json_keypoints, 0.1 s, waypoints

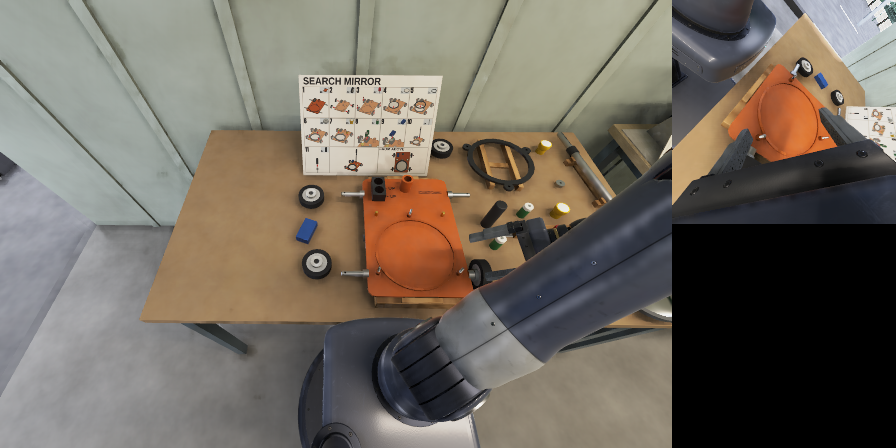R 281 -168 165, 9 79 -61, 51 49 71, 97. Base. Head 0 57. Camera 10 153 716, 54 0 -84, 0 -100 0
{"arm": {"points": [270.3, -263.0, 237.6, 251.0, -196.7, 123.4, 311.0, -139.9, 206.0]}, "base": [0.0, 0.0, 0.000], "head": [-0.001, 0.996]}

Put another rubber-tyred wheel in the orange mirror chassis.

{"arm": {"points": [288.2, -223.2, 251.1, 271.4, -164.9, 132.2, 299.6, -93.8, 220.5]}, "base": [0.5, 0.4, 0.000], "head": [-0.011, 0.989]}
